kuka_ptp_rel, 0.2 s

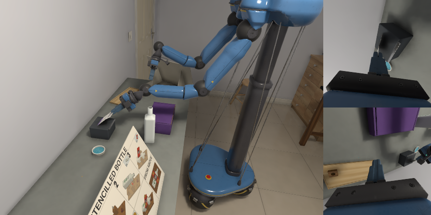R joints -14 29 87 23 -100 15, 603 8 225, 13 43 -89, -15 90 42, 0. L joints 9 23 68 -25 -38 106, 738 376 149, 75 38 -54, -57 -3 -82, 0. Torso joints 733. Base. Camera 322 1305 773, 13 -85 -51, -98 -18 5

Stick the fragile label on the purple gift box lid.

R: PTP_REL {A1 -0.01, A2 -0.17, A3 0.43, A4 0.01, A5 -0.17, A6 0.08}
R: GRIP(0.2)
L: PTP_REL {A1 -1.26, A2 -3.38, A3 8.78, A4 0.98, A5 -4.95, A6 -1.28}
L: GRIP(0.0)
